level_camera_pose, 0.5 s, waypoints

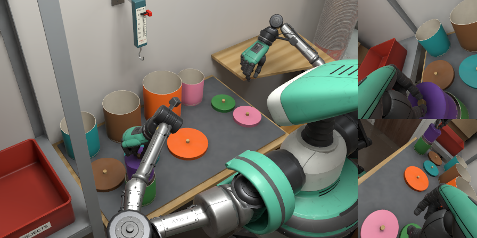R 307 900 1207, 1 100 0, -77 1 -64, 11, tips 15 29 124, 15 65 125, 6 43 74, -10 40 66, -21 39 59. L -102 892 794, 1 100 0, 93 -1 -36, 2, tips 15 -33 125, 16 -56 126, 6 -45 63, -10 -43 56, -22 -42 51. Base. Camera 1111, 2 68 73, 100 -3 0
R577725552501600500423501436011t500500500i500500500m500500500r500500500l500500500 L475723449501600500593499464002t500500500i500500500m500500500r500500500l500500500 B500500500

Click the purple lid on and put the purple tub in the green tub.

L474737449501600500593499464000t502484495i503516494r500501500
